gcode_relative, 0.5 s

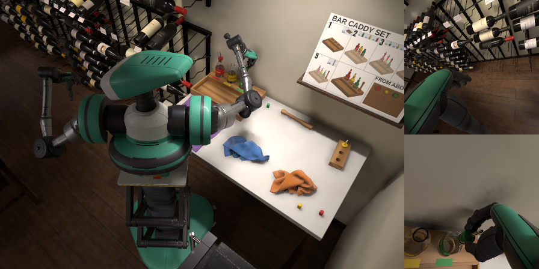R 619 -435 190, 1 0 -100, 50 -87 1, 19, tips 10 30 123, 25 62 124, 8 66 125, -10 43 56, -22 42 51. L 384 456 203, 0 0 -100, -100 0 0, 96, tips 15 12 123, 21 -106 124, 4 -106 125, -13 -107 122, -28 -104 102. Base. Camera -704 -238 1169, 64 3 -77, 3 -100 -1

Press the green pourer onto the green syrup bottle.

T1 G91 G1 X0.7 Y0.3 Z-6.9 A0.0 B0.0 C0.0 S3.8
T1 M100 (thumb) 1.6 0.5 -0.8
